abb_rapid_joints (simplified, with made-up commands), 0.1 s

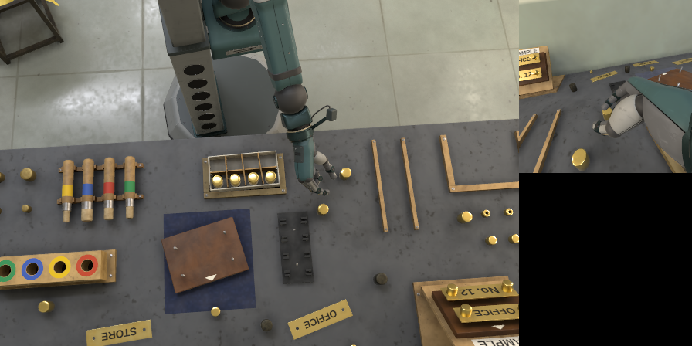R joints 82 13 120 -11 61, 175 -581 85, 59 -44 -67, -60 -80 0, 16, tips 15 25 124, 15 69 126, 6 43 74. Torso joints 477. Base. Camera -61 -824 1207, 6 26 -96, 98 -21 1
MoveAbsJ [82.4,13.2,120.5,-11.3,61.3], v10, fine, tool0;
g_MoveTo 15.7;
Set_thumb [14.9,25.3,124.2];
Set_index [14.9,68.7,125.5];
Set_middle [6.3,43.4,73.8];
Set_torso [477.2];
Set_base [0.0,0.0,0.0];

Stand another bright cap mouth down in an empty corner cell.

MoveAbsJ [77.9,17.7,113.9,-8.8,60.8], v300, fine, tool0;
Set_thumb [14.9,25.7,124.2];
Set_index [14.8,67.7,125.4];
Set_middle [6.2,43.2,73.3];
Set_base [-0.1,0.0,0.0];
